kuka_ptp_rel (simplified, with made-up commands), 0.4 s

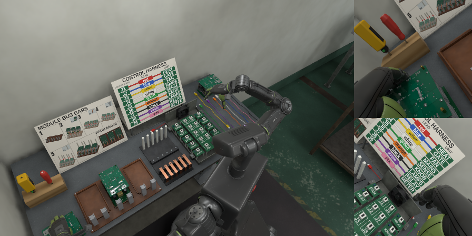R joints 106 100 -66 132 95 -90 33, 311 -380 298, 1 0 -100, 100 -1 1, 96, tips 15 -12 123, 21 106 124, 4 106 125, -13 107 122, -28 104 102. L joints 58 76 -66 69 113 -40 -39, 537 525 73, 17 -6 -98, -94 28 -18, 96, tips 15 7 124, 21 -109 122, 4 -105 125, -13 -107 121, -28 -100 105. Torso joints 400. Base. Camera -27 558 1339, 33 -54 -78, -82 -57 5

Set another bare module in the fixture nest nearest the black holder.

R: PTP_REL {A1 0.03, A2 0.17, A3 0.00, A4 0.03, A5 0.06, A6 0.05, A7 -0.11}
L: PTP_REL {A1 1.00, A2 0.52, A3 0.33, A4 0.79, A5 -1.08, A6 -1.09, A7 1.36}
L: GRIP(83.8)
L: SET_ring({ring_x 0.3, ring_y 1.4, ring_z 0.6})
